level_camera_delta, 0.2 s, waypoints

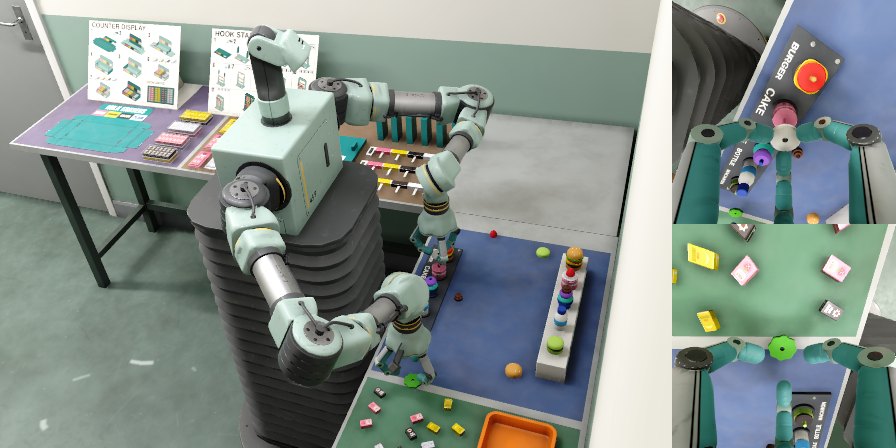R 23 1225 1003, 0 100 0, -61 0 79, 46, tips 0 -31 132, 27 16 132, -27 15 133. L 118 1187 1326, 0 100 0, 79 0 61, 28, tips 0 23 133, 18 -11 132, -18 -11 133. Base. Camera 1262, -7 62 78, 99 11 0

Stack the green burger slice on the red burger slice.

R500505500500500500500t500500500i500500500m499500500 L498501500500500500485t500486491i483510487m518511486 B500500500
